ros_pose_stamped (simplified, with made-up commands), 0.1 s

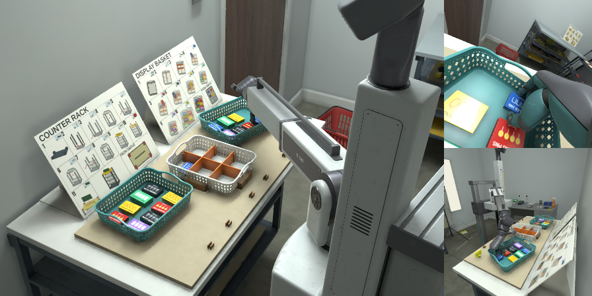R 727 -559 32, 14 1 -99, -15 -99 -3, 19, tips 15 22 122, 15 74 123, 6 36 86, -9 31 78, -18 32 70. Base. Camera -341 934 1139, 53 -63 -56, -76 -65 1
pose: {position: {x: 0.7273, y: -0.5594, z: 0.0317}, orientation: {x: -0.995, y: 0.078, z: -0.069, w: 0.010}}
gripper: {position: 0.0186}
thumb: {thumb_x: 0.0154, thumb_y: 0.0215, thumb_z: 0.1222}
index: {index_x: 0.0150, index_y: 0.0743, index_z: 0.1232}
middle: {middle_x: 0.0063, middle_y: 0.0361, middle_z: 0.0863}
ring: {ring_x: -0.0088, ring_y: 0.0314, ring_z: 0.0782}
little: {little_x: -0.0180, little_y: 0.0321, little_z: 0.0699}
base: {forward: 0.0000, left: 0.0000, turn_left: 0.000}

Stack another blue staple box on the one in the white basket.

pose: {position: {x: 0.7270, y: -0.5597, z: 0.0308}, orientation: {x: -0.995, y: 0.078, z: -0.069, w: 0.010}}
gripper: {position: 0.0022}
thumb: {thumb_x: 0.0144, thumb_y: 0.0255, thumb_z: 0.1222}
index: {index_x: 0.0150, index_y: 0.0643, index_z: 0.1232}
middle: {middle_x: 0.0063, middle_y: 0.0368, middle_z: 0.0871}
ring: {ring_x: -0.0089, ring_y: 0.0312, ring_z: 0.0781}
little: {little_x: -0.0177, little_y: 0.0318, little_z: 0.0697}
